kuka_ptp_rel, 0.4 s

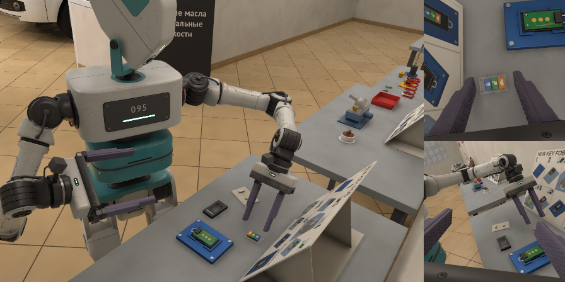R joints 31 30 -1 113 -64 89 -13, 382 -90 269, -9 98 -17, 90 0 -43, 128. L joints 65 65 -64 107 -85 70 -29, 479 228 59, 19 -45 -87, -92 -40 1, 59. Torso joints 366. Base. Camera 1034 -312 788, -72 47 -52, 51 86 7

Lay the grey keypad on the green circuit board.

L: PTP_REL {A1 -0.46, A2 -0.24, A3 -0.21, A4 -0.57, A5 -0.27, A6 -0.49, A7 -0.51}
